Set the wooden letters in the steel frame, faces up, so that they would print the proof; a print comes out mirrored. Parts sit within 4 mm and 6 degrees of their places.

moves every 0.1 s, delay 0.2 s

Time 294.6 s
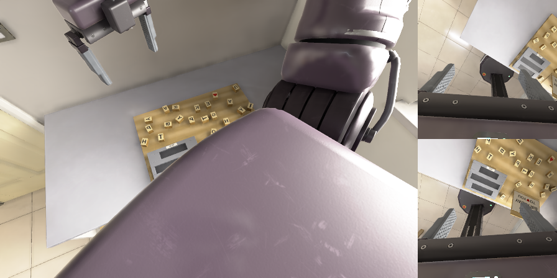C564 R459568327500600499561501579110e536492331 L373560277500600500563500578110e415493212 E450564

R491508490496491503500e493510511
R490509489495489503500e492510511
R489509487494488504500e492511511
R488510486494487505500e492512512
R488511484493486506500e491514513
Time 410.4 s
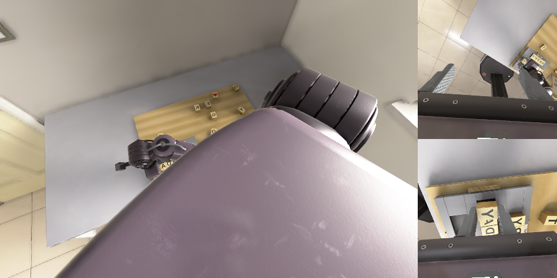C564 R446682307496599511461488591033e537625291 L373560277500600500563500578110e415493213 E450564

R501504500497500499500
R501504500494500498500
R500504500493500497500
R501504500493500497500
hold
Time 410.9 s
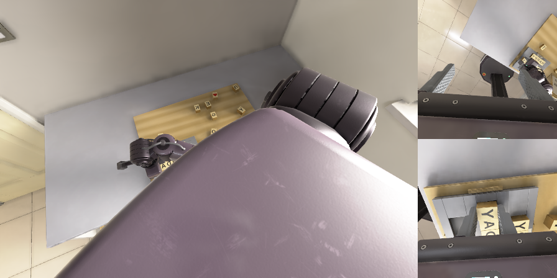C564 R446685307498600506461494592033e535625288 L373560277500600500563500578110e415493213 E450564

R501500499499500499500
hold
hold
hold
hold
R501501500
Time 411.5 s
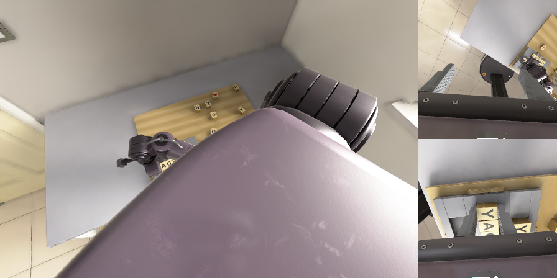C564 R445686307500600500461500592033e531625284 L373560277500600500563500578110e415493213 E450564

hold
hold
R501499500
hold
hold
hold
R501500499500500500513
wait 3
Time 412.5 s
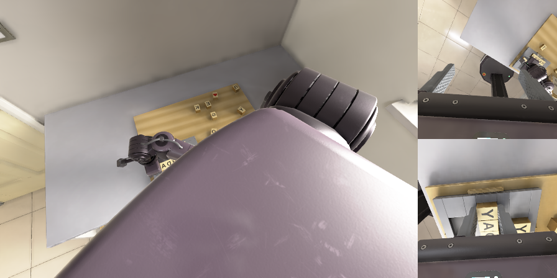C564 R446686307500600500461500592033e531625284 L373560277500600500563500578110e415493213 E450564

hold
hold
R501495500
R501484500
R501479504
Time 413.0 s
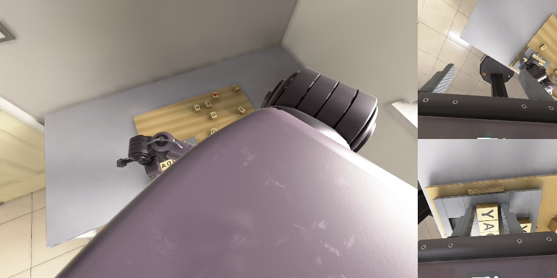C564 R446686307501600500461500592046e531625284 L373560277500600500563500578110e415493213 E450564

R501483514500502500500
R499490528500504500500
R498496545500506500500
R498499555500508500500
R499499559500509501500
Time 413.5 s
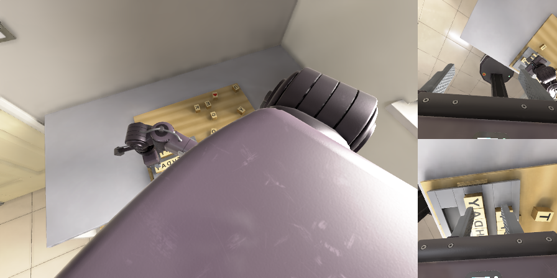C564 R445678317500600500464500593046e528625282 L373560277500600500563500578110e415493213 E450564

R499500553500508501500
R500503538501505500500
R501504523501503500500
R501501510
hold
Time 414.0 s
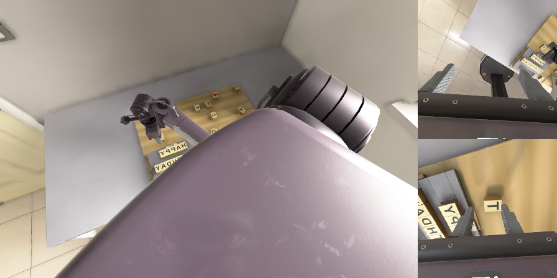C564 R444679343500600500477500597046e518624291 L373560277500600500563500578110e415493212 E450564

hold
hold
R501500500
hold
R500505500
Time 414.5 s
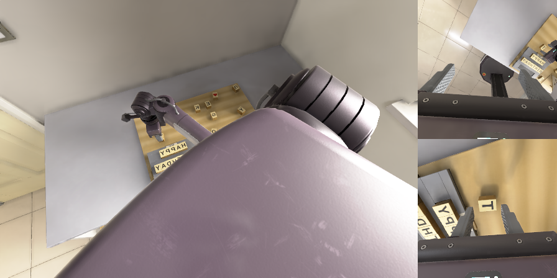C564 R444679345500600500478500597046e517623293 L373560277500600500563500578110e415493212 E450564

R500511500
R501514500
R501513499
R500510499
R500505499
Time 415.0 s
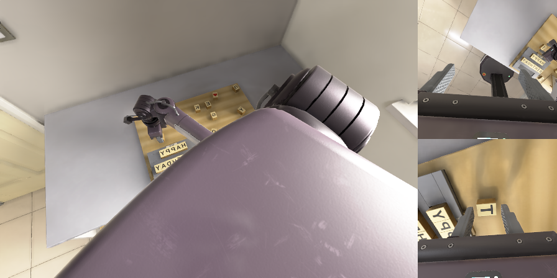C564 R444685345500600500478500597046e518623295 L373560277500600500563500578110e415493212 E450564

R501502499
hold
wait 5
R500498499
hold
hold
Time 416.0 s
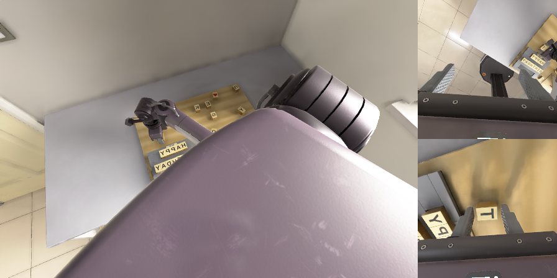C564 R444687345500600500478500597046e518623295 L373560277500600500563500578110e415493212 E450564

hold
R501500500500501500474
hold
R501499499500500500500
hold
hold
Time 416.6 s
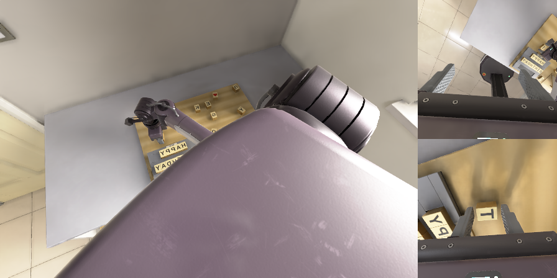C564 R443687345500600500478500598046e518623296 L373560277500600500563500578110e415493212 E450564

hold
hold
hold
R501494500
R501481500
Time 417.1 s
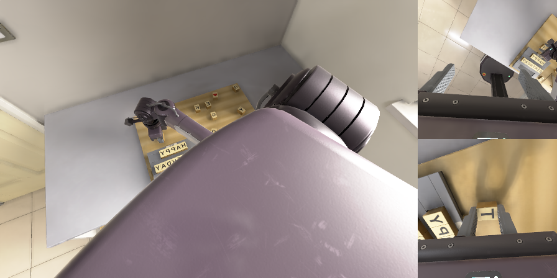C564 R444687344500600500478500598033e518623295 L373560277500600500563500578110e415493212 E450564

R504473496
R511476489501499500500
R522485480502497500500
R535494468503495501500
R545499459504494501500
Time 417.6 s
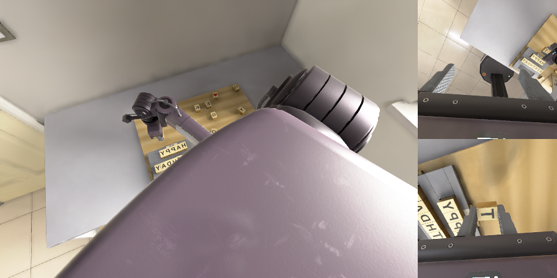C564 R447677342500600501477499597033e519624291 L374560277500600500563500578110e415493212 E450564

R549500456504494501500
R548500457503494501500
R547500457503494501500
R542501461503494501500
R532504470502495500500
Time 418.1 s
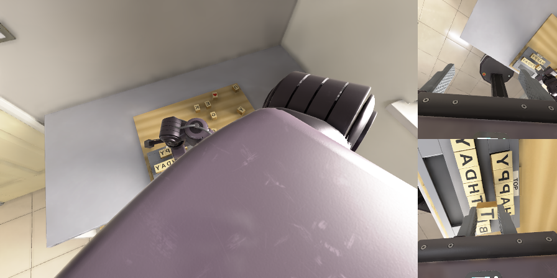C564 R471676320497600508466491594033e547623275 L373560277500600500563500578110e414493213 E450564

R521505481501497500500
R509503492
hold
R500500499
hold
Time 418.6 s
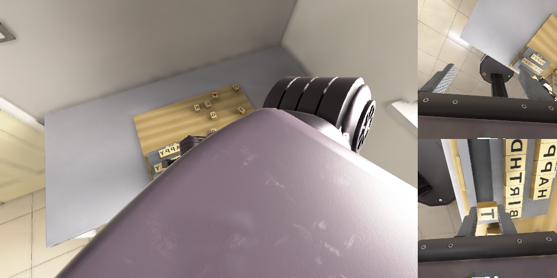C564 R483677308495599511461488591033e570614278 L373560277500600499563500578110e414493213 E450564

R501502499
R501508500
R502512501
R501511500
R502508500
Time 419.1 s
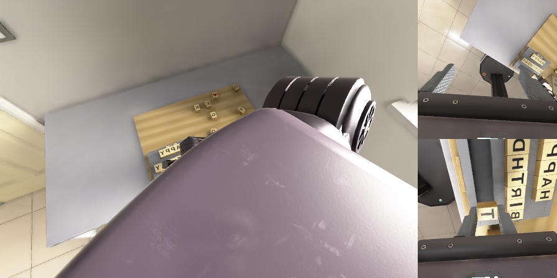C564 R483680309496599511461488591033e571614280 L373560277500600500563500578110e414493213 E450564

R502506498
R502504498
R501503500497500499500
R500504501494500497500
R500505500493500496500
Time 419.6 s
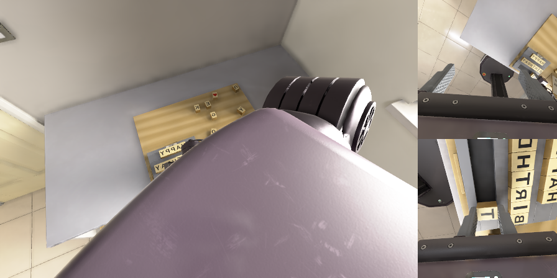C564 R484684309496599510461489591033e572613284 L373560277500600500563500578110e414493213 E450564

R501504500494500497500
hold
R501501499499500500500
hold
hold
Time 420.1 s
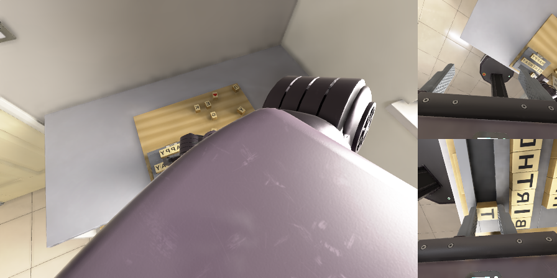C564 R484685309500600501460500592033e561618268 L373560277500600500563500578110e415493213 E450564

R501500500
hold
hold
hold
hold
hold
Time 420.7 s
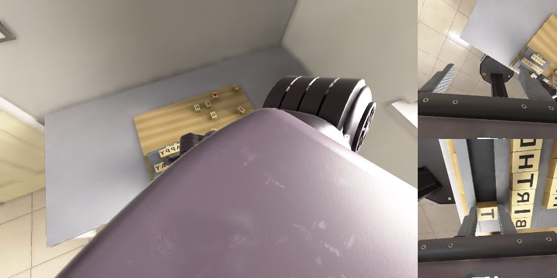C564 R484685309500600500461500592033e560618268 L373560277500600500563500578110e414493213 E450564

hold
hold
R501500500500500500513
hold
hold
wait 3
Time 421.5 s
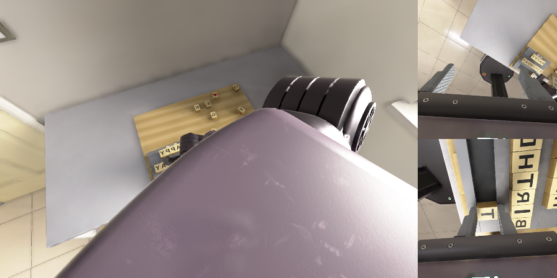C564 R484685309500600500460500592036e560618267 L373560277500600500563500578110e415493213 E450564

R500498499
R500488499
R501479499500501500500
R501481499500509501500
R501488499500519501500
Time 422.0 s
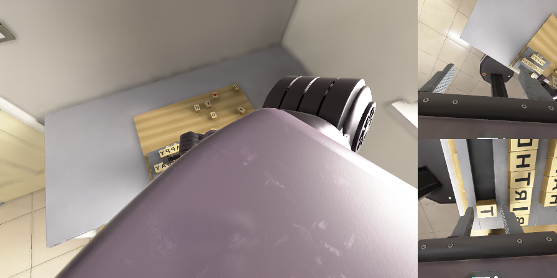C564 R484682309500600500461500592046e559618266 L373560277500600500563500578110e414493213 E450564

R501494500500529502500
R502498502500537503500
R503499503500541503500
R504499504500543502500
R504499504501545502500
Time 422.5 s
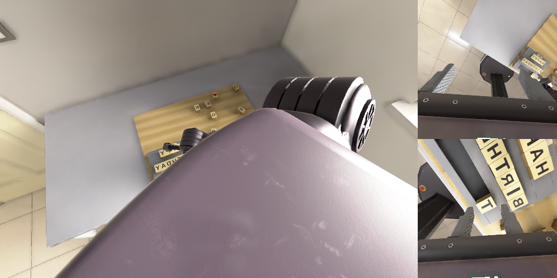C564 R484678310497600500510500599046e559616260 L373560277500600500563500578110e415493213 E450564

R505499504502546503500
R506500505503546503500
R508500505502546502500
R509499506502546501500
R509499506503547501500
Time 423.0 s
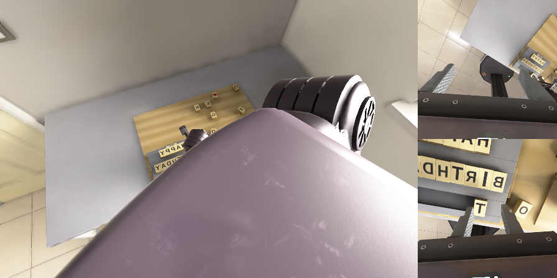C564 R487677313495600507583500556046e568613266 L373560277500600500563500578110e414493213 E450564

R510499506504547501500
R512500506503547500500
R513500506502546499500
R513499505502546499500
R514499504503547498500
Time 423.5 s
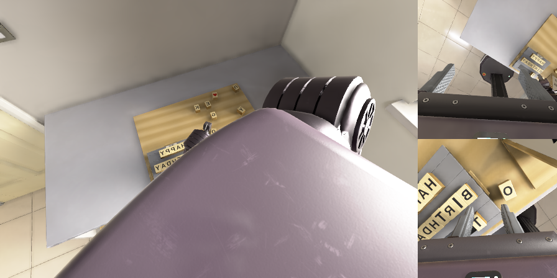C564 R492677316504599513595500470046e574612280 L373560277500600500563500578110e414493213 E450564

R516500504502546498500
R516501505502542498500
R515502504501537498500
R512503502501527498500
R508504501500517499500
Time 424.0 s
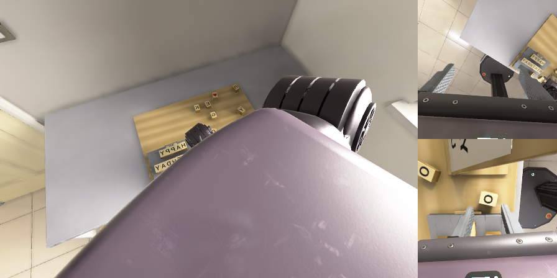C564 R500678319518598508540500409046e572613288 L373560277500600500563500578110e414493213 E450564

R504503501500509499500
hold
hold
R501499499
R501500499
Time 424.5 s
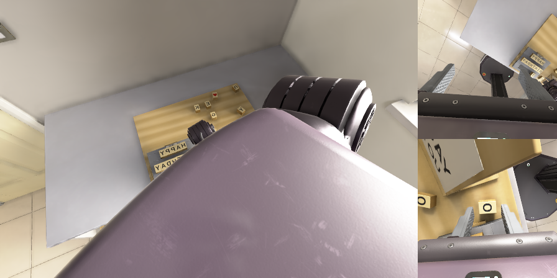C564 R503679320521598503518500402046e571614288 L373560277500600500563500578110e414493213 E450564

R501505499500501500500
R500511499500503500500
R500514499
R500514499
R501510499
R501505499
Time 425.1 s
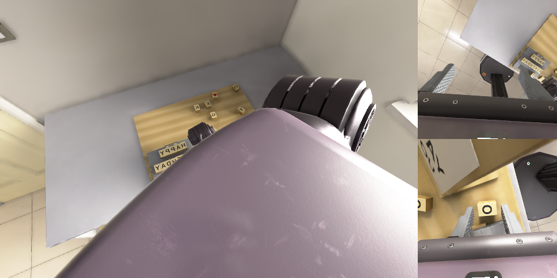C564 R503683320521598503515499401046e569615285 L373560277500600500563500578110e414493213 E450564

R501502500
hold
hold
hold
R500499499500501500474
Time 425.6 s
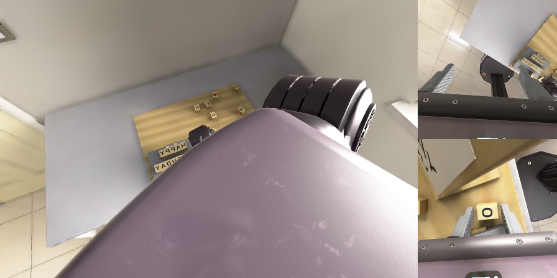C564 R503687320521598503516499401046e567616282 L373560277500600500563500578110e414493213 E450564

hold
R501500499
hold
hold
hold
R501493499
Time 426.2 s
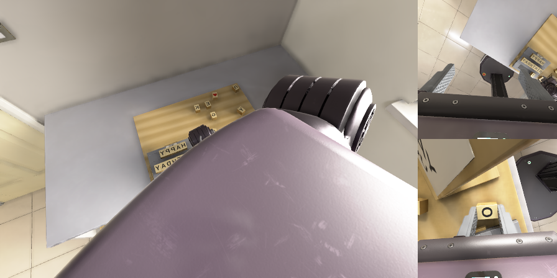C564 R503687320521598503515499401033e567616282 L373560277500600500563500578110e414493213 E450564

R501480499
R499473499501499501500e511493518
R496478497e507494516
R487486492502496500500e500498522
R470493484504491500500
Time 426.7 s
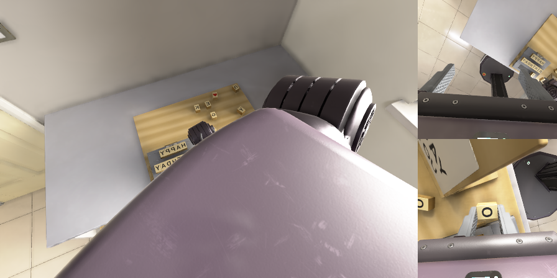C564 R503680320520598503515500401033e571614287 L373560277500600500563500578110e414493213 E450564

R459498477505488501500
R456499476506487502500
R461501478505488503500
R471503483503492502500
R483504488501495502500
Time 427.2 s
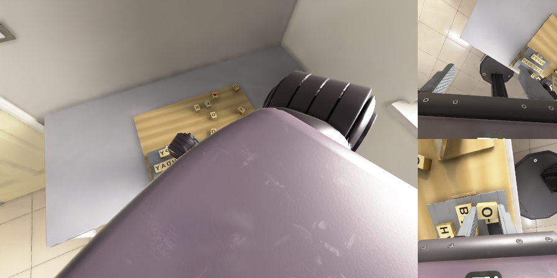C564 R487676311518597515532508405033e563614305 L373560277500600500563500578110e414493213 E450564

R493501494
R499500498
hold
hold
hold
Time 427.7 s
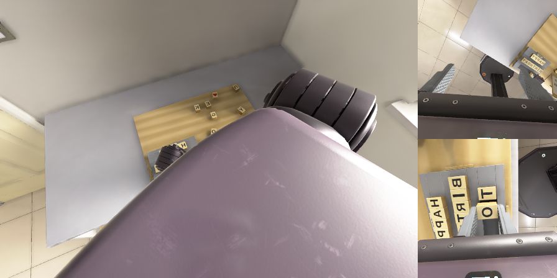C564 R478677306514597519540512409033e557616308 L373560277500600500563500578110e415493213 E450564

R500505499501501500500
R501511499501502500500
R501511500
R502509500
R503507499
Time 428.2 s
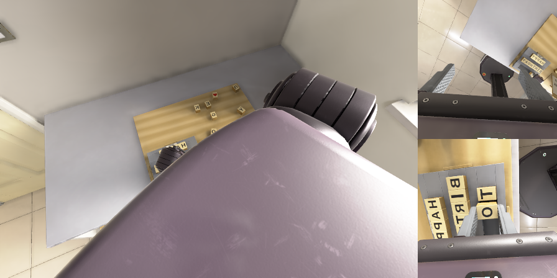C564 R478680306515597519538512408033e557617307 L373560277500600500563500578110e415493213 E450564

R502505498
R501504499497500499500
R501504500494500497500
R500504500493500497500
R501504500493500497500
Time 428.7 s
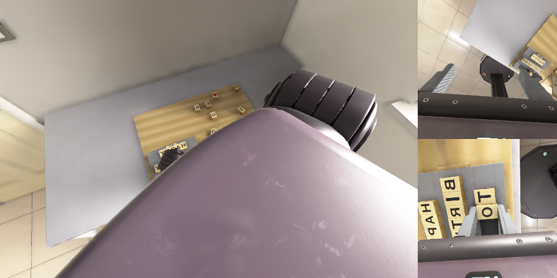C564 R479684306515597517538511408033e557618303 L373560277500600500563500578110e415493213 E450564

hold
hold
R501501500500500500500
hold
hold
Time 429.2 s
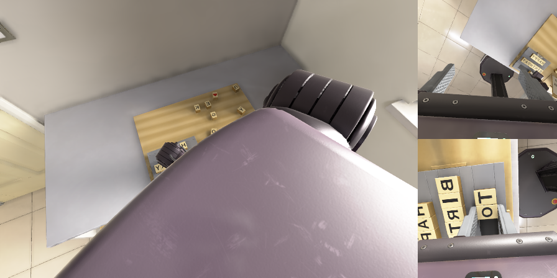C564 R479685307519598508538500408033e555620296 L373560277500600500563500578110e415493213 E450564

R501500500500500500500
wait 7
R501499499500500500513
hold
hold
hold
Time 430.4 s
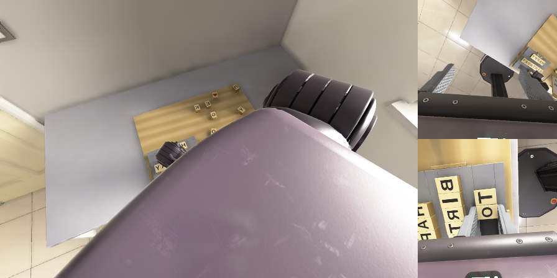C564 R479685306519598507538500408033e555620295 L373560277500600500563500578110e415493213 E450564

hold
hold
R500500500
R500493500
R501481500501500500500
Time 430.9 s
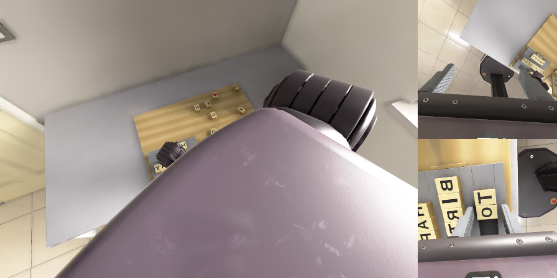C564 R479685306519598507538500408046e555620295 L373560277500600500563500578110e415493213 E450564

R503479507
R506485518500501501500
R510492532499503502500
R514497544499504503500
R516500552499504503500
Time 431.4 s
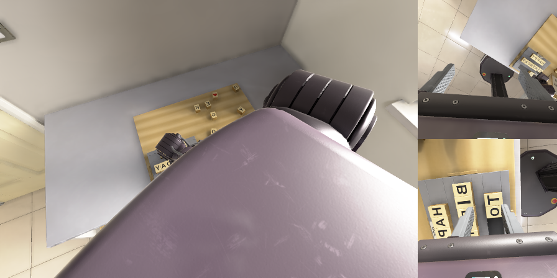C564 R480678312518598508537500407046e557619298 L373560277500600500563500578110e415493213 E450564

R517500555499503503500
R517500556499504503500
R517500557499504503500
R517500558500504503500
R517500557500504503500
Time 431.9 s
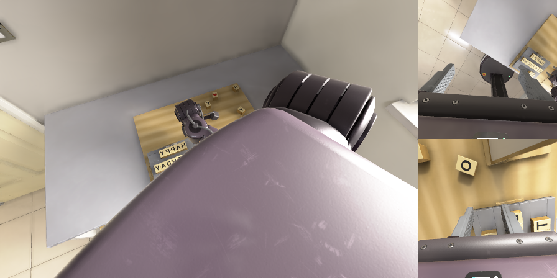C564 R488678342513599503530499404046e553622287 L373560277500600500563500578110e414493213 E450564

R517499558500504503500
R516499557500504503500
R516499557500504504500
R516499557500503504500
R515499556500503503500
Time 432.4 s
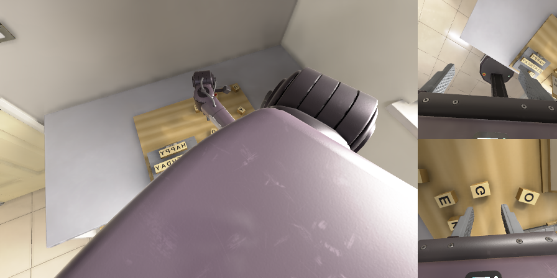C564 R498678374507600501522499402046e536625293 L373560277500600500563500578110e415493212 E450564

R514498554500504503500
R513499545501504503500
R510503533501502502500
R506503519501501501500
hold
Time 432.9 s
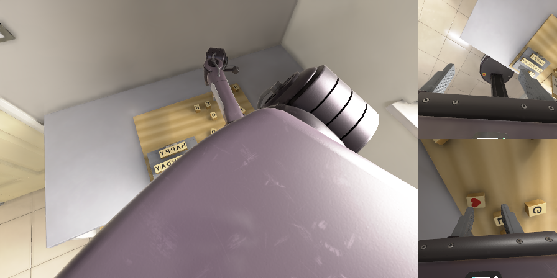C564 R505679401500600499516499401046e523619312 L373560277500600500563500578110e415493212 E450564

R500498500
hold
hold
hold
R499505500
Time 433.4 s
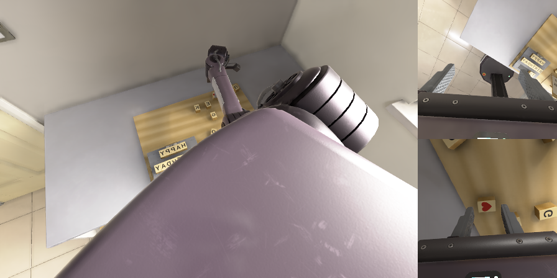C564 R506679405500600500515500401046e521616317 L373560277500600500563500578110e415493212 E450564

R499512500
R499514499
R500512498
R500508498500500500500
R500504498
